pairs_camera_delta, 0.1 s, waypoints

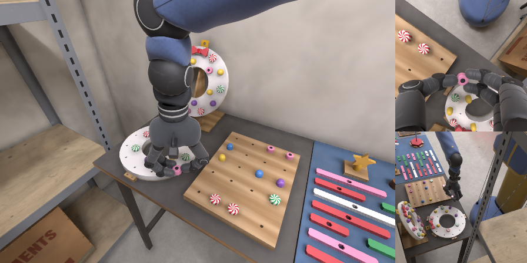R -51 103 492, -2 78 63, -100 -2 -1, 11, tips 0 -17 158, 15 17 160, -15 15 160. Base. Camera 1263, -1 -78 -62

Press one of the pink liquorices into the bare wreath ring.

position x=-25 y=-7 z=+9 rotation rx=+0.1 ry=+0.9 rz=+1.2 grip=-11 thumb thumb_x=+0 thumb_y=+9 thumb_z=-5 index index_x=+0 index_y=-10 index_z=-6 middle middle_x=+0 middle_y=-8 middle_z=-4 | base forward=+0 left=+0 turn_left=+0.0
